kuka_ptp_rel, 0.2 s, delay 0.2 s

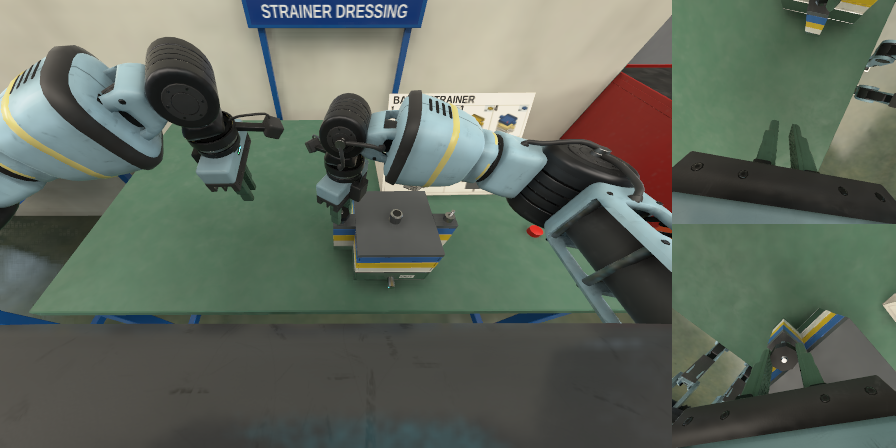R joints 100 15 -82 94 -99 96 21, 467 -13 172, 1 1 -100, 84 -55 0, 33. L joints 104 42 -74 114 83 -100 -19, 466 174 245, 15 -1 -99, -99 -1 -15, 16. Torso joints 461. Base. Head 0 54. Camera 152 0 568, 58 0 -81, 0 -100 0

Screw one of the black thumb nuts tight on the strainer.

R: PTP_REL {A1 -0.16, A2 0.01, A3 0.17, A4 0.21, A5 -0.12, A6 0.17, A7 3.74}
R: GRIP(0.0)
